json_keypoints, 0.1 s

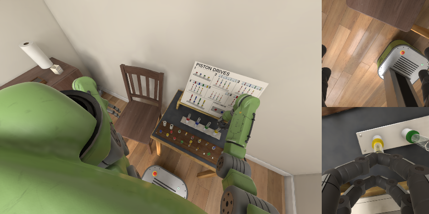R 565 -174 116, -1 1 -100, 20 98 1, 0, tips 19 -1 144, 18 7 145, -18 4 146, -18 -4 146. L 257 505 185, 1 0 -100, 51 -86 0, 126, tips 18 74 147, 18 -74 147, -18 -74 147, -18 74 147. Base. Camera 91 35 822, 49 26 -83, 47 -88 0
{"right": {"points": [566.2, -175.0, 235.9, 563.2, -183.7, 115.9, 567.1, -164.1, 116.0], "thumb": [19.0, -1.4, 143.7], "index": [18.4, 6.8, 145.0], "middle": [-18.4, 4.2, 146.1], "ring": [-18.4, -4.4, 145.9]}, "left": {"points": [256.3, 504.7, 304.5, 294.0, 441.6, 184.7, 219.9, 567.6, 184.3], "thumb": [18.4, 74.0, 146.6], "index": [18.4, -74.1, 146.5], "middle": [-18.4, -74.1, 146.5], "ring": [-18.4, 74.1, 146.5]}, "base": [0.0, 0.0, 0.000]}

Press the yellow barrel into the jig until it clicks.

{"right": {"points": [565.6, -172.7, 239.8, 563.2, -182.1, 119.7, 567.1, -162.5, 119.8], "thumb": [18.8, 31.8, 117.5], "index": [18.4, -40.2, 102.0], "middle": [-18.4, -44.8, 97.6], "ring": [-18.4, 44.2, 98.1]}, "left": {"points": [259.3, 504.0, 304.5, 296.6, 440.9, 184.7, 222.6, 566.9, 184.4]}}
